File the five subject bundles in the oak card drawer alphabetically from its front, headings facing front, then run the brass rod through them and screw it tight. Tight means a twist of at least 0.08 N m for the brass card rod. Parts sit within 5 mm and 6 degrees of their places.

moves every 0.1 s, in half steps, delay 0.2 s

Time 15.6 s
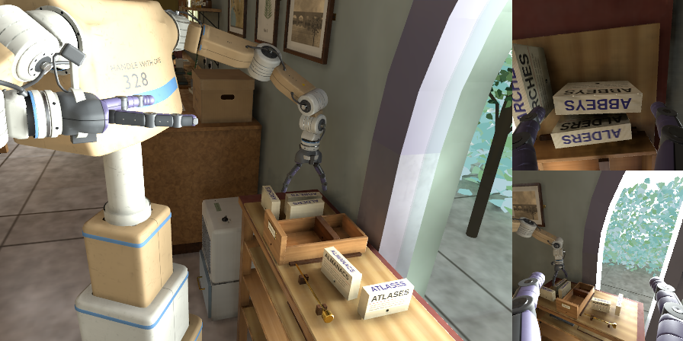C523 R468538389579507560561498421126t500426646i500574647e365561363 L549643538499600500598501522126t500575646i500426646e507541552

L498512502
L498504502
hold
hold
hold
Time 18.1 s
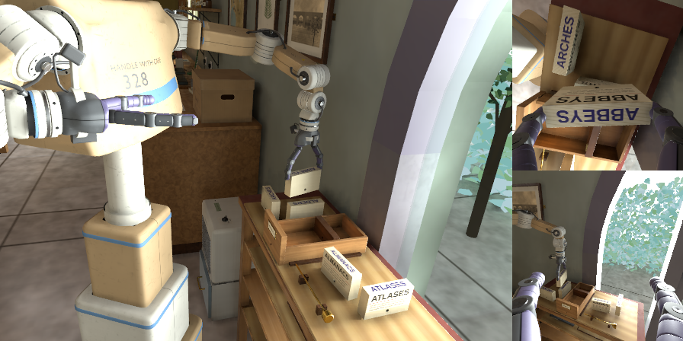C523 R468538389579507560561498421126t500426646i500574647e365561363 L543619521501600500575500566119t500568647i500433647e510526555

L461510405498416500500e501510428
L463522405498416500500e495526418
L465536413500422500500t500475504i500539503e485540420
L469542424498432500500
L475538442498448500500
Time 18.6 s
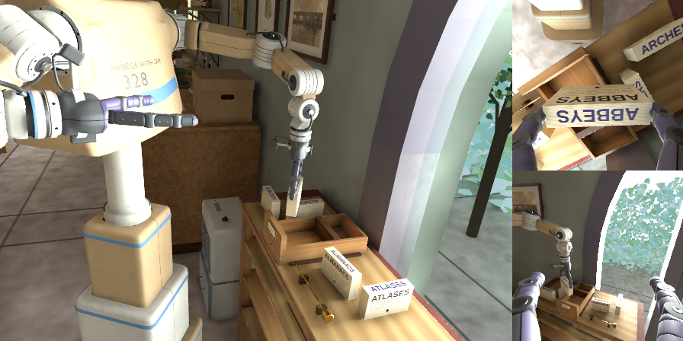C523 R467538388579507560561498421126t500426646i500574647e365561363 L534622495500600500508500600119t500568647i500433647e509531534

L485522464498466500500
L492508484500482498500
hold
hold
L498496502498500500500
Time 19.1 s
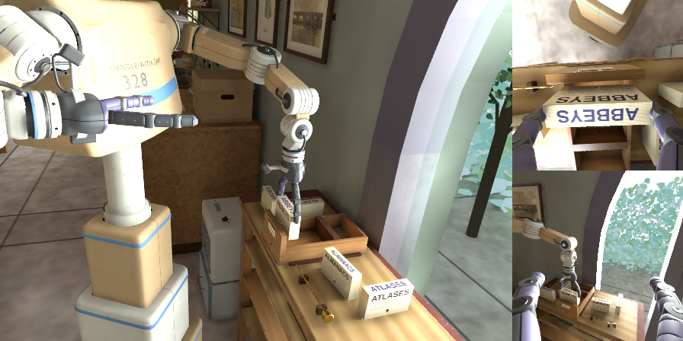C523 R467538388579507560561498421126t500426646i500574647e365561363 L529629483500600500472500596119t500568647i500433647e506537525

hold
L496498504498500500500
L492498504496500498500
L486498506492500498500
L482500508488500496500
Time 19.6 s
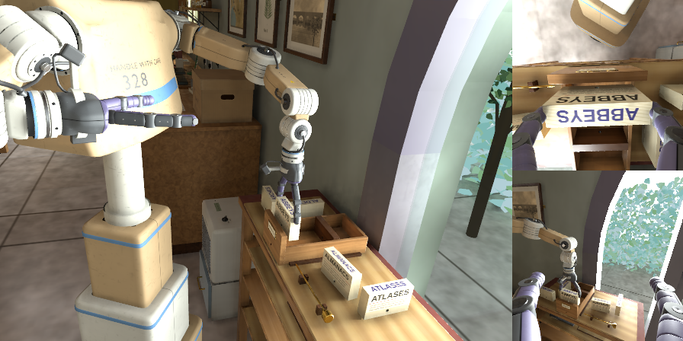C523 R467538388579507560561498421126t500426646i500574647e365561363 L529630483500600499471501596119t500568647i500433647e506537527

L484504506488500496500
L488508504492500498500
L494512504
L496514504
L496516504
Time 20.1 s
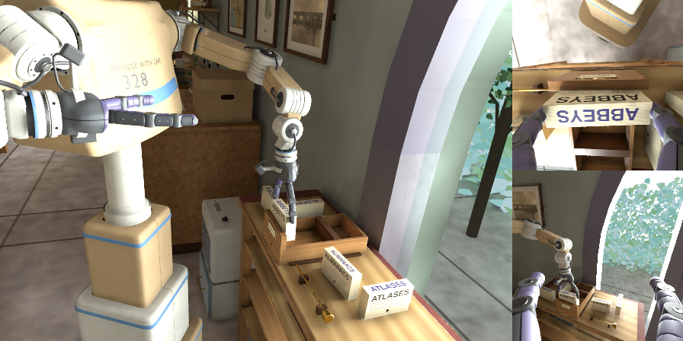C523 R467537389579507560561498421126t500426646i500574647e365561363 L526632483503600491472509595119t500568647i500433647e507540535

L498518502504500502500
L500522498508500502500
L500530494510500504500
L500532494510500502500
L498532496
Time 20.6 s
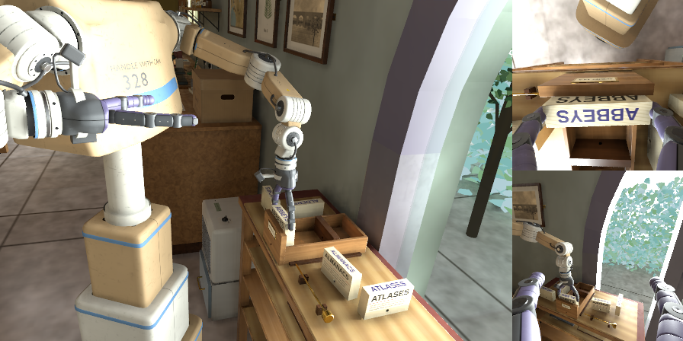C523 R467538388579507560561498421126t500426646i500574647e365561363 L526638483501600495472505596119t500568647i500433647e504543527

L498526500502500500500
L498516504
L498508504
hold
hold
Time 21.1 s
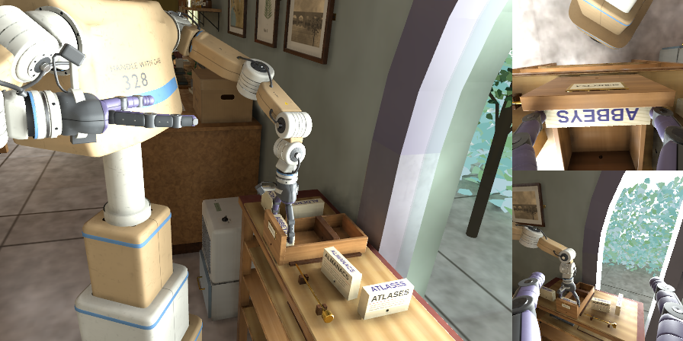C523 R467538388579507560561498421126t500426646i500574647e365561363 L527645482500600499472501596119t500568647i500433647e500547520

hold
L496500502t500487503i500520504
Lt500499500i500500501
Lt500502500i500498500
Lt500504500i500496500
hold
L498498504
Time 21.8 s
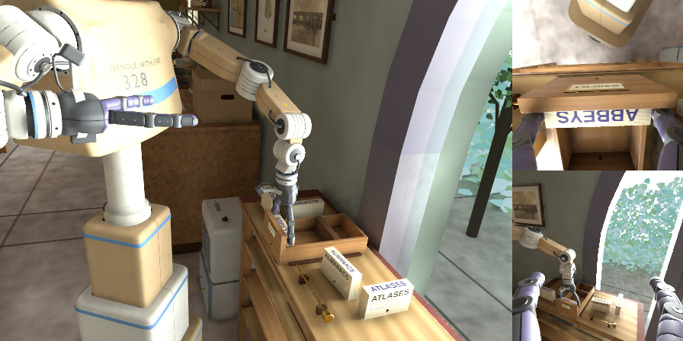C523 R467538388579507560561498421126t500426646i500574647e366561363 L527646482500600499472501596125t500571646i500430647e500547520

Lt500501500
Lt500501500
Li500499500
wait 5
L498496504
hold
hold
hold
L498486504
L498476504
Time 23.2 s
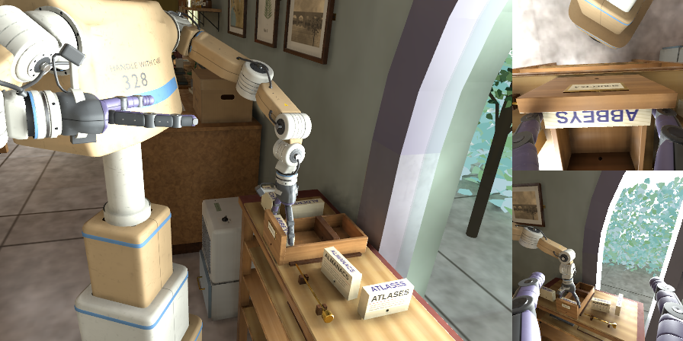C523 R467538388579507560561498421126t500426646i500574647e365561363 L527646482500600499472501596126t500574646i500426647e500547520

L498466504500498498500
L500460508498496498500
L504468524492484498500
L507480542486470498500
L515486566476452498500e514504624
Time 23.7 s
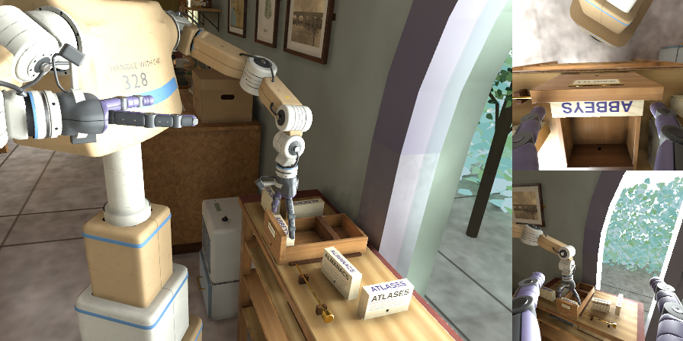C523 R467538388579507561561498421126t500426646i500574647e366561363 L527639483502600498469502595126t500574646i500426647e505543529

L521490584466436500500e498510654
L525492594460426503500e474516664
L529490600456422507500e454516659
L526490604452422513500
L528488604450424517500
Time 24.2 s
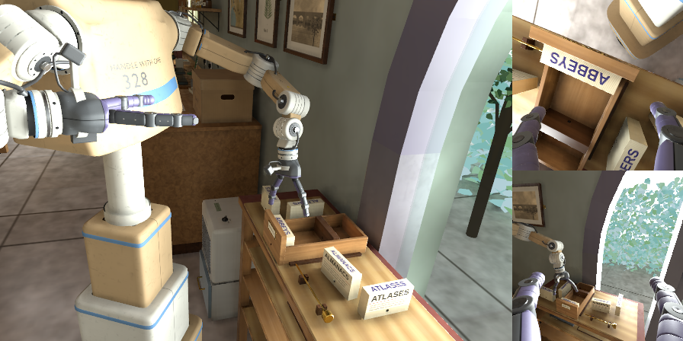C523 R468537389579507561561498421126t500426646i500574647e365561363 L533636502509596474425524562126t500574646i500426647e501546568

L530488604450428521500
L529490600450432525500
L525492592452440527500
L521494576458452525500
L515496554470466518500
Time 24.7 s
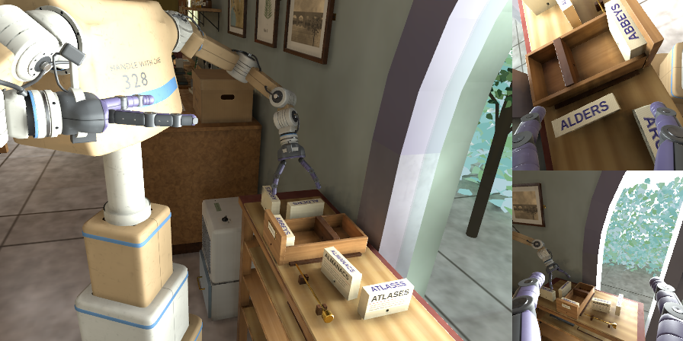C523 R467537389579507560561498421126t500426646i500574647e366561363 L541633528519581444402517490126t500574646i500426647e485548592

L508496532482480512500
L502496514490492506500
hold
hold
hold
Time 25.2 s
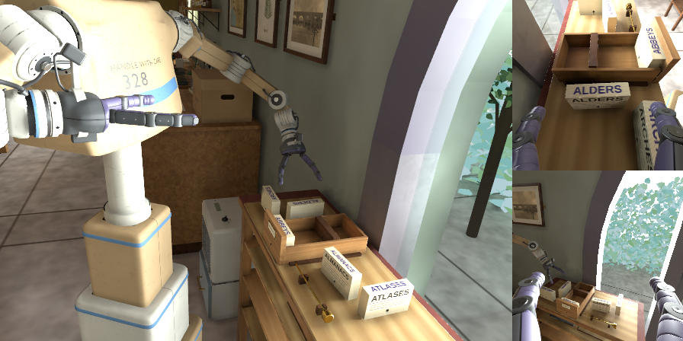C523 R468537389579507560561498421126t500426646i500574647e366561363 L545632538523571433406499467126t500574646i500426647e482549594

hold
hold
hold
L498498498
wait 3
L500504492
L502514484502498498500
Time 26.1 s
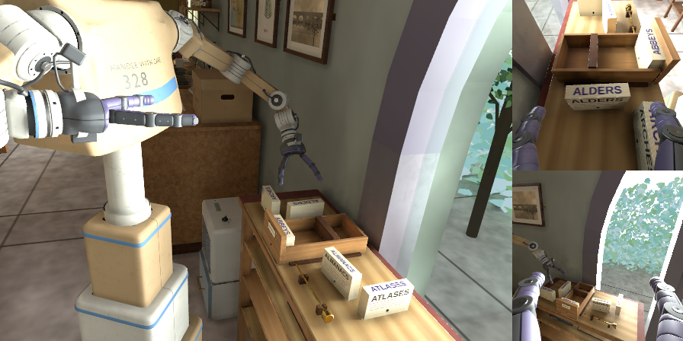C523 R468537389579507560561498421126t500426646i500574647e366561363 L545632538523571433406500467126t500574646i500426647e482549594

L508526470
L513538462
L515544454
L515542456
L511536462
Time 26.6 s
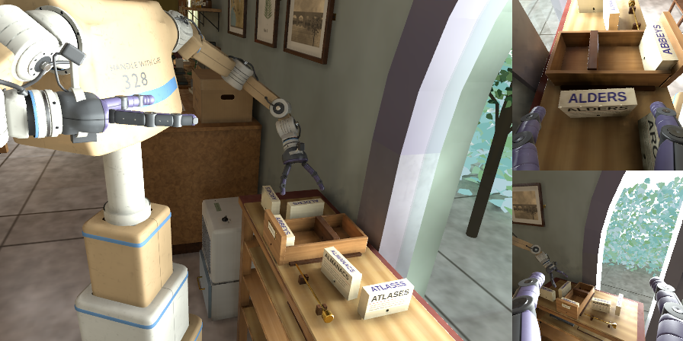C523 R468537389579507560561498421126t500426646i500574647e366561363 L547641530524571434406500466126t500574646i500426647e486556585

L506526472
L504516484
L502508492
hold
hold
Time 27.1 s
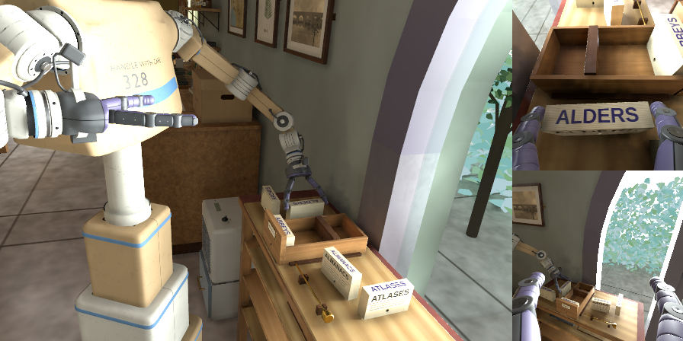C523 R467537389579507560561498421126t500426646i500574647e365561363 L550648523524571434406501466126t500574646i500426647e489560576

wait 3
Lt500490500i500510500
Lt500494502i500509503
Lt500498499i500500499
Lt500495502i500510503
Lt500484504i500526505
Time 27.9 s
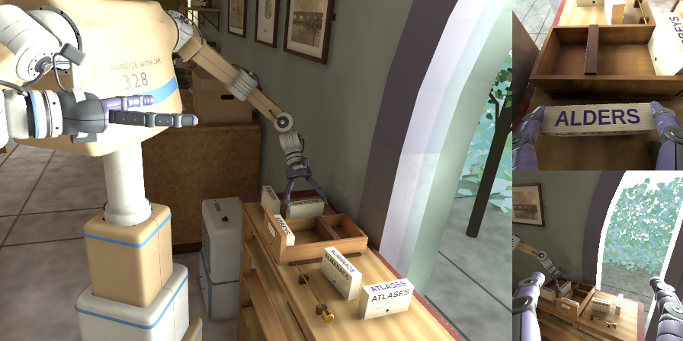C523 R468537389579507560561498421126t500426646i500574647e365561363 L550648523524571434406501466124t500570647i500430647e489561576

Lt500474504i500541504
L498490500
L498480500t500474503i500540503
L496458494498494500500e491480538
L492432486498484500500e479472560
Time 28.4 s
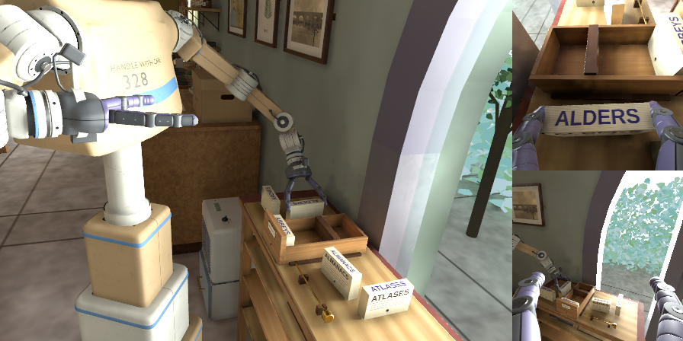C523 R468538389579507560561498421126t500426646i500574647e365561363 L550647523524571434406501466120t500568647i500432648e489560577

L486414472500468500500e465474567
L481408458500450500500e463484553
L475420442500436500500
L475440430498426498500
L475464424498422498500
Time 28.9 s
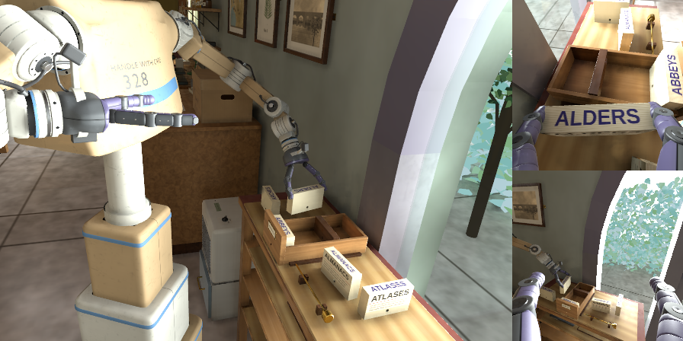C523 R467537389579507561561498421126t500426646i500574647e365561363 L548629516542572444420501440119t500568647i500432648e481555591

L477480422498420498500e481600404
L477492424500420498500e496590374
L471502428500418502500e542542351
L471504432500424502500e566500337
L479502442502436498500e550486343
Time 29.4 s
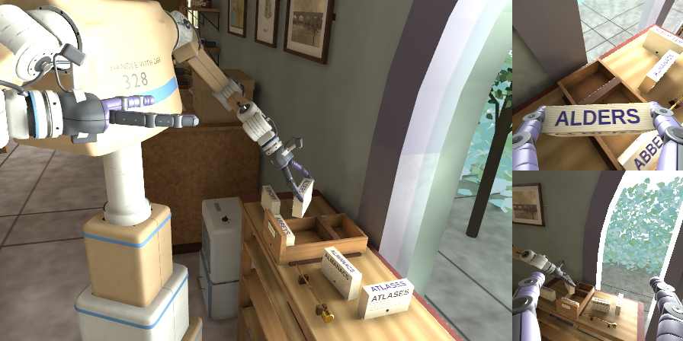C523 R467537389579507560561498421126t500426646i500574647e366561363 L543622497569571486481500402119t500568647i500432648e482573565

L485508454502450498500
L490520470502468498500
L494526486502482498500
L496522496e481512466
L498514500e484510480
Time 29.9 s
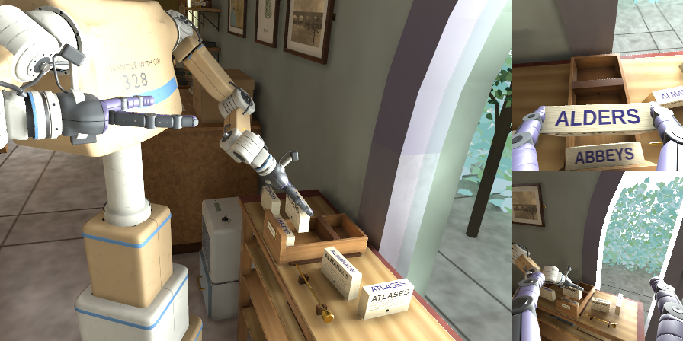C523 R467538388579507560561498421126t500426646i500574647e366561363 L538627486568571520527500404119t500568647i500432648e486573537

hold
hold
L498496502
hold
L496496502498500500500
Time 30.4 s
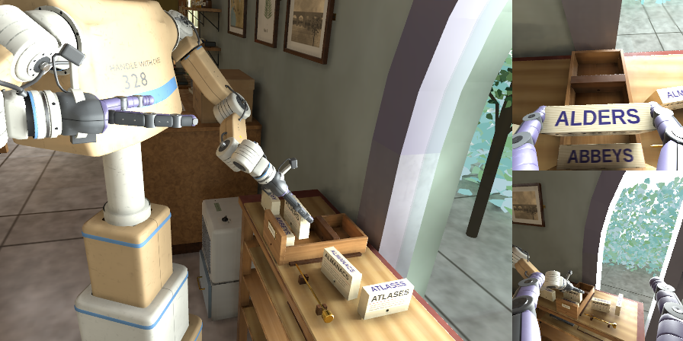C523 R467538388579507560561498421126t500426646i500574647e366561363 L538630485567571521529501404119t500568647i500432648e484574534

L492496504494500500500
L486498504492500498500
L484502504490500498500
L486506504490500498500e488510504
L490512504494500498500e482514498
L492514504e482514494
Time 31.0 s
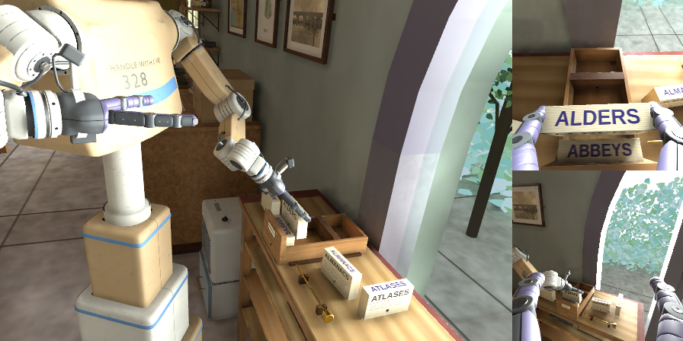C523 R467538388579507560561498421126t500426646i500574647e366561363 L536630486568571516529494404119t500568647i500432648e483575537

L496514504
L498514502502500500500
L498518500504500502500
L500524496508500502500e472514472
L500528494510500502500e469512460
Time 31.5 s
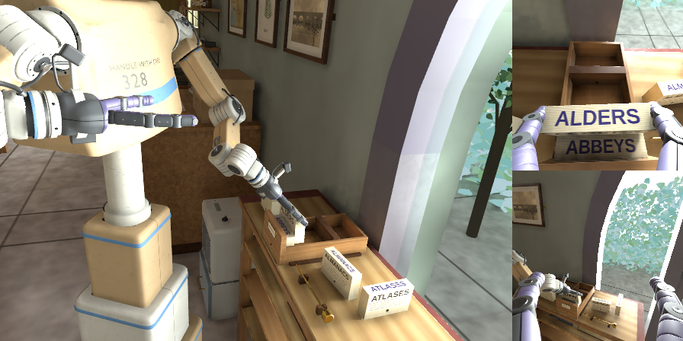C523 R467538388579507560561498421126t500426646i500574647e366561363 L535635486568571516529493404119t500568647i500432648e479578535

L498532496510500502500
L498532498506502502500
L498526502
L498516502
L496506502
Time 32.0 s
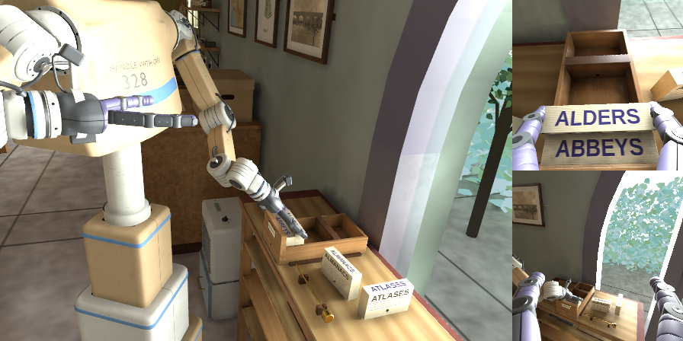C523 R467538388579507560561498421126t500426646i500574647e366561363 L535644484567571521529501404119t500568647i500432648e472581527

L498500502
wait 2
L498500502t500487503i500520504
Lt500501500i500501500
Lt500502500i500498500
Lt500504500i500498501
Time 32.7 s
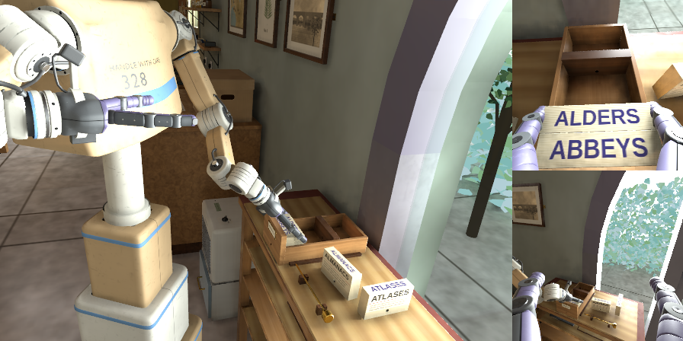C523 R467538388579507560561498421126t500426646i500574647e366561363 L535646484567571520528501404124t500570646i500429647e472581527

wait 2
Li500502501
hold
Li500503501
hold
Li500503501
Li500503501
hold
R496502500500502502500 L496494502i500503501
R494510494500502506500 L488486500t500499501
R492524484498506514500 L482478498
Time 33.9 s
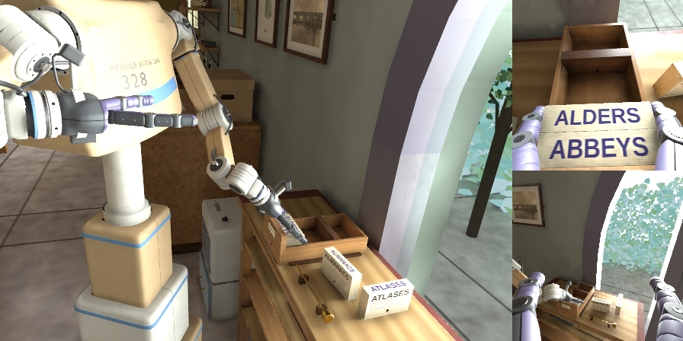C523 R467538388580507560560498420126t500426646i500574647e365561363 L535646484567572520528501404126t500573647i500428648e472581527

R488544470498512524500 L476470496
R483560456496516532500 L478468506498500500500
R481574446495522538500 L486468526496502500500t500502499i500499499
R481580444495526540500 L497468548492506502500i500497499
R481582444495530540500 L503462572488510504500t500502499i500496499
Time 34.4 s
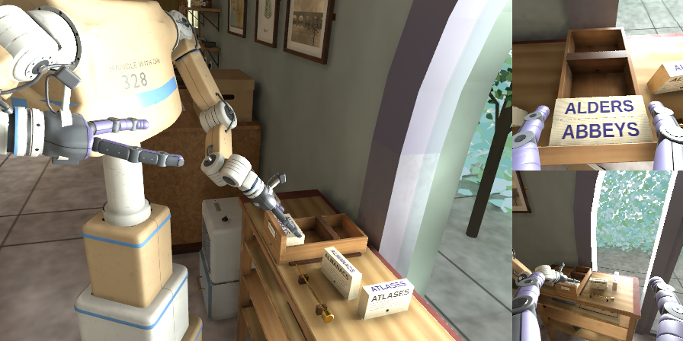C523 R464552378582527550550510414126t500426646i500574647e360556363 L530639485567572518527499404125t500572647i500431648e476580532

R481582444495532538500 L507456588486514504500i500497499
R479582444496534534500 L507452594484514504500i500498499
R481574448494532530500 L505454588484512504500
R483558458494528522500 L505460570488510502500e423516599
R487546466496524516500 L507468556490508500500e409522565
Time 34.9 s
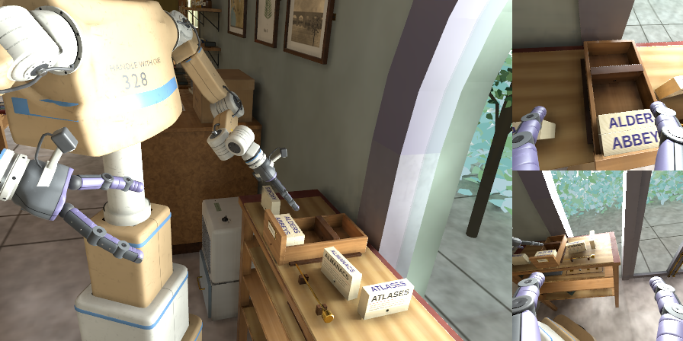C523 R459575362580554526519518404126t500426646i500574647e357553364 L531628506565576500516487402126t500574646i500426647e475579564

R490544468496522514500 L507470550490508500500
R490546468496524514500 L507470550490508500500
R489548466496526514500 L507472548492508498500
R487552464494528514500 L507472552492506498500
R485562458492532514500 L507476548494504498500
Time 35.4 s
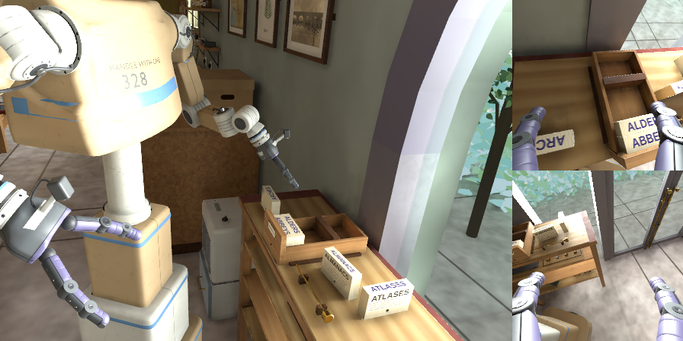C523 R456589351575565507495516401126t500426646i500574647e356555367 L533620518563577488508478403126t500574646i500426647e445588567

R485576448492540512500 L501486542496502500500
R485590444490544510500 L498494526498502502500
R483608444488546508500e515568570
R483614448486542506500
R483608458488536504500
